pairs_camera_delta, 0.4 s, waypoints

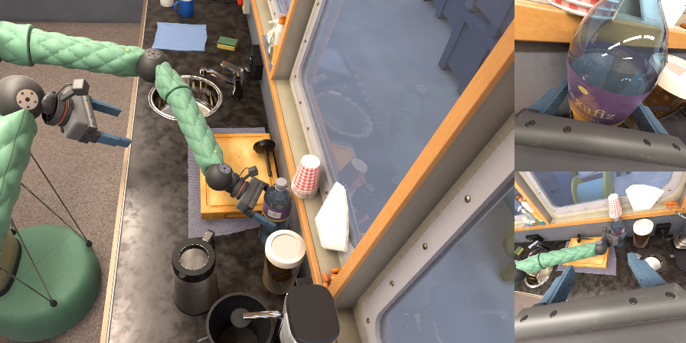R -307 -101 962, 66 17 73, 39 76 -53, 88. L 62 124 1333, 85 52 7, -35 67 -66, 99. Camera 1199, 7 -68 -73

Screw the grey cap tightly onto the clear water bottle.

R: position x=+81 y=+1 z=+59 rotation rx=-26.6 ry=-4.0 rz=-22.5 grip=-23 | L: position x=+2 y=+1 z=-1 rotation rx=-0.2 ry=+0.0 rz=+0.0 grip=-26
